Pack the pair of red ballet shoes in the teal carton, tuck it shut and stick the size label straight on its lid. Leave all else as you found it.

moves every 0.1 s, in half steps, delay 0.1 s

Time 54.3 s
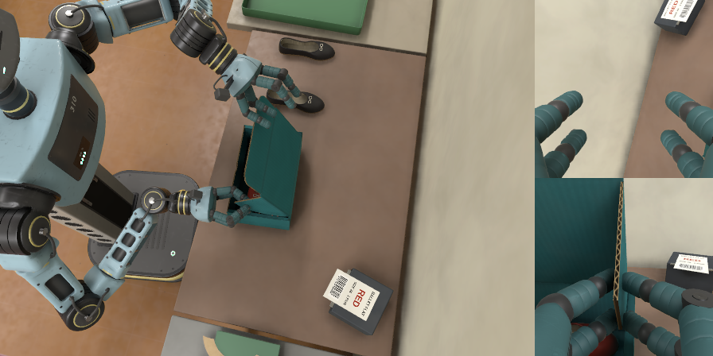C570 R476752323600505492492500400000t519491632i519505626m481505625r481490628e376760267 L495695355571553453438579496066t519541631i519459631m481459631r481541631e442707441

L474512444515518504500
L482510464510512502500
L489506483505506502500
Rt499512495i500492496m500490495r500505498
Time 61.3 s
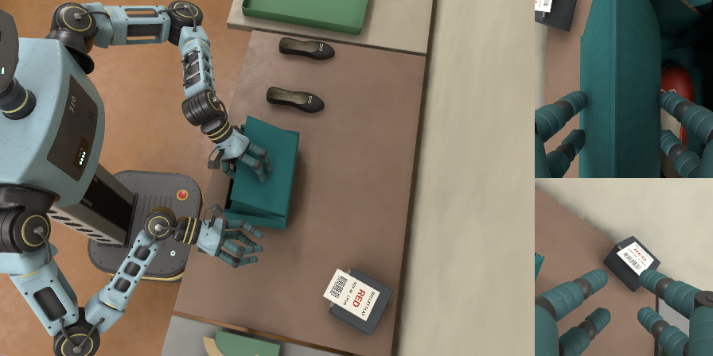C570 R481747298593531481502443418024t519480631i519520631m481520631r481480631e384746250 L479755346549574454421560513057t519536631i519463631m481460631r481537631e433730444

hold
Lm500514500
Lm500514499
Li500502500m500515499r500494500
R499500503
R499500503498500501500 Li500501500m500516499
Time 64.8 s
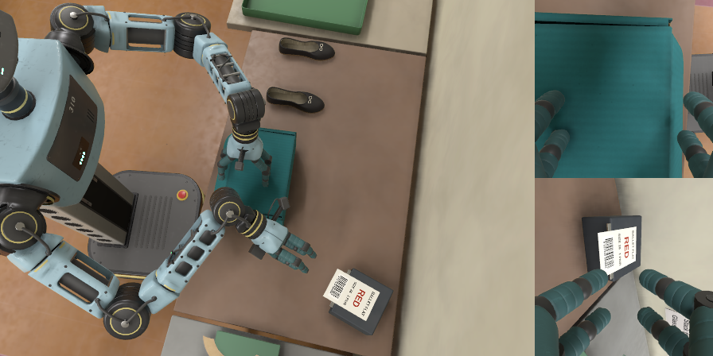C570 R508744290571557459549418471024t519480631i519520631m481520631r481480631e416734263 L474756347491593464401497515096t519556631i519444631m481444631r481556631e441725430

hold
R496500502503502496500 L498510501t500493500i500505500m500511501r500494500
R490500503505502493500 L499504503t500487500i500511500m500515501r500488500
R483500506512504487500 L497494504t500487500i500511500m500514501r500488500
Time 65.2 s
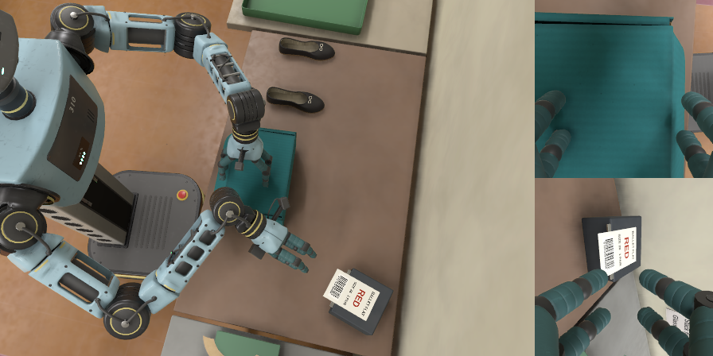C570 R508744290572556459547418469024t519480631i519520631m481520631r481480631e415734262 L474756347491593464401497515085t519549631i519448631m481446630r481551631e441725430

R473498509517506480500e476512483 L496480506t500488500i500511500m500514501r500488500
R463498512523508475500 L496464511497498508500t500488500i500511499m500514500r500488500
R457498513526508471500 L498448514495496507500t500488500i500511500m500512500r500488500
R455500513527508469500 L500440522493494508500t500488500i500511500m500512500r500488500
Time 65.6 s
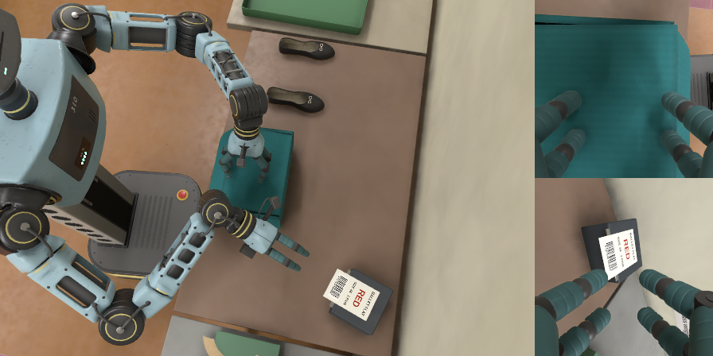C570 R503744292578551463534417456024t519480631i519520631m481520631r481480631e410737259 L474751348488592463401493514057t519534631i519461631m481461631r481537631e441723430

R457502513527508469500 L504436530492492511500t500488500i500512500m500512500r500488500
R457502513529508468500 L507434541489490514500t500490500i500512500m500512500r500488500
R455502513529508468500 L509436549486488516500t500495500i500512500m500512500r500489500
R454502512529508468500 L511444562483486520500t500497500i500505500m500505500r500495500
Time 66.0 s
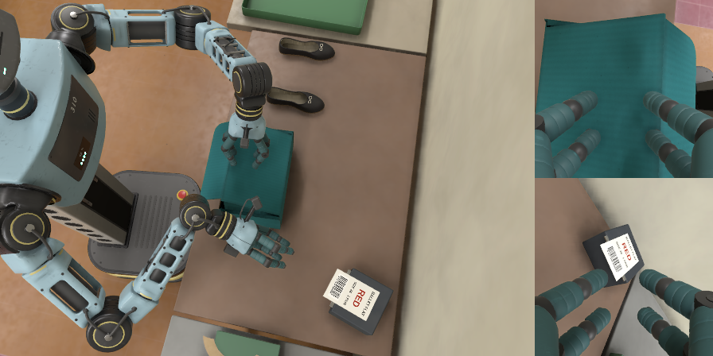C570 R495744294585541468516421440024t519480631i519520631m481520631r481480631e401742255 L475739354483588456401486509031t519521631i519475631m481475631r481524631e441721435

R454502512529508468500 L508452570479484521500i500505500m500505500r500496500
R455504513529508468500e454516489 L505464578477480525500t500495499i500505499m500505499r500495499
R455506513529508468500 L501474582476478528500t500499500i500501500m500501500r500499500
R455506513529508468500 L494484581476478528500i500501500m500501500
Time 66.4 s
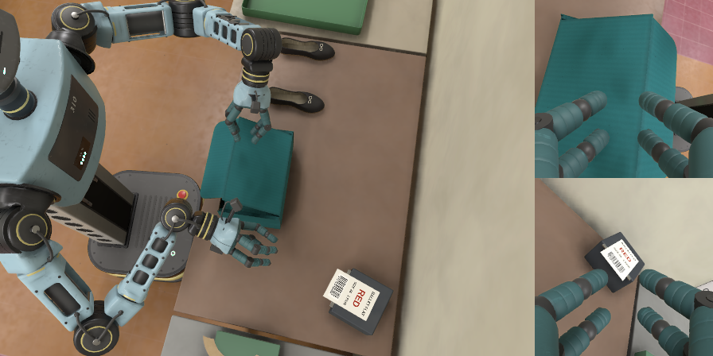C570 R487744296591530470498433426024t519480631i519520631m481520631r481480631e392746253 L476732367477578442404472500023t519518631i519480631m481480631r481519631e437722445

R456506511529508470500 L486492579476478528500
R457504513529506470500 L478500572475480526500t500501500
R457506513529506470500 L472508565473480527500
R455506513529508470500 L467516559473480527500
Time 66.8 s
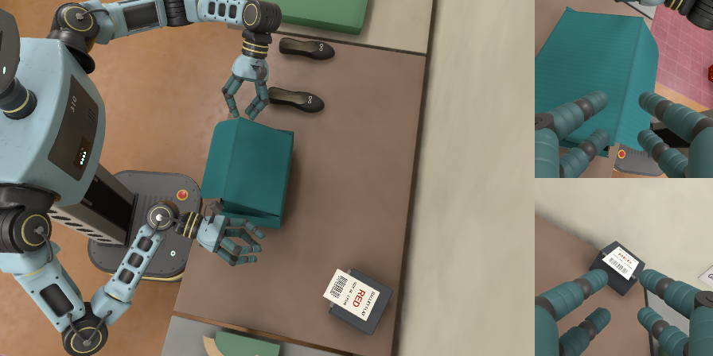C570 R480745298594518471483450415024t519480631i519520631m481520631r481480631e384749253 L473731381475563427410456493024t519520631i519479631m481480631r481520631e426727457

R455508513529508470500 L464524554471480528500
R455508513529508470500 L463528547471480528500e421516557
R458508514529508470500 L462532541473480527500
R460510513529508470500e471516514 L462536537472480525500
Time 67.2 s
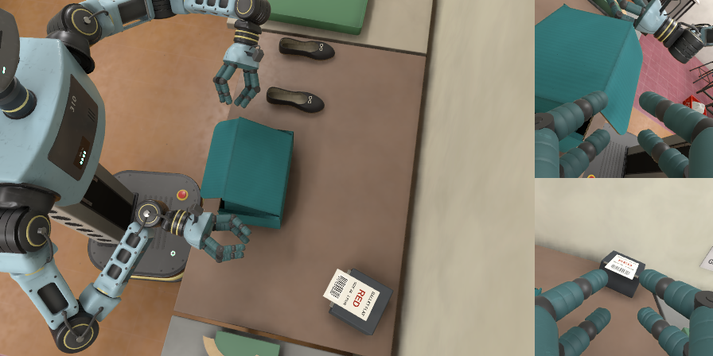C570 R472746301595506469472471409024t519480631i519520631m481520631r481480631e376753256 L467735389477544413420441491024t519520631i519480631m481480631r481520631e412730467

R460510513529506470500e476514514 L462538532472480525500
R464510513529506472500 L466538526474482524500
R468508512524506477500 L472534521477486521500
R477506507518506482500 L478526513483490515500
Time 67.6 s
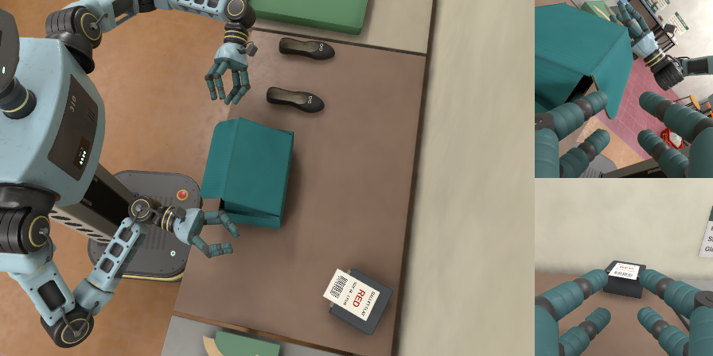C570 R465748303594496465465493407024t519480631i519520631m481520631r481480631e372755258 L461742394482526405430429494024t519520631i519480631m481480631r481520631e399731473

R483504506512504487500e484510517 L486518507489492510500
R490502503e487508511 L490510503494496505500
R496500500504500498500
R497500499502500499500
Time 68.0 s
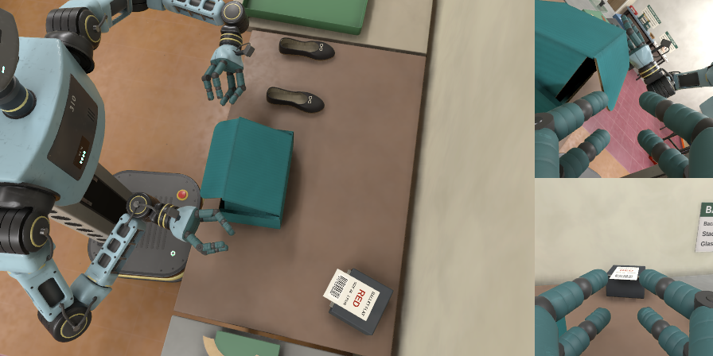C570 R463748304593493463463500407024t519480631i519520631m481520631r481480631e370757260 L459744396484520403434425495024t519520631i519480631m481480631r481520631e395732474

hold
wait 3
R498498496
L496500497
hold
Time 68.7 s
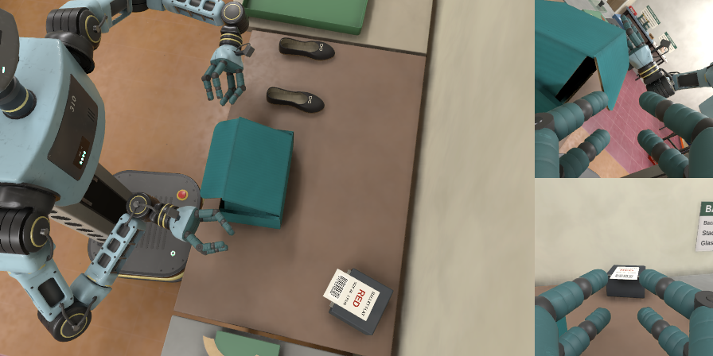C570 R463748304593493463463501407024t519480631i519520631m481520631r481480631e370757260 L459744395484520403434425495024t519520631i519480631m481480631r481520631e395732474

hold
R497500499
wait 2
R501500497 L502498499 B499500500
R505500497 L508498498 B497500500
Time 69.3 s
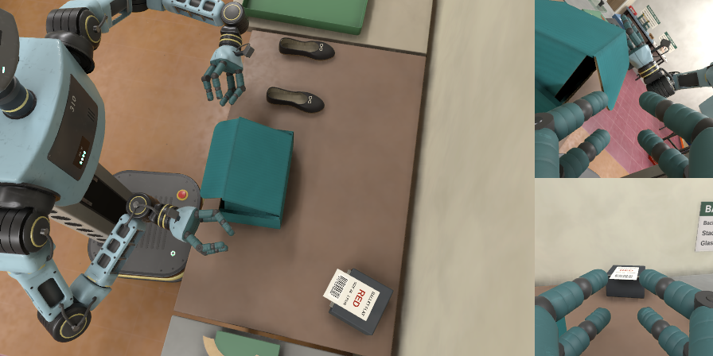C570 R463748304593493463463501407024t519480631i519520631m481520631r481480631e370757260 L459744395484520403434425495024t519520631i519480631m481480631r481520631e395732474

R513498498 L514498497 B493500500
R519498497 L518498496 B490500500
R522498496 L521498496 B488500500
R524498495 L525498496 B487500500
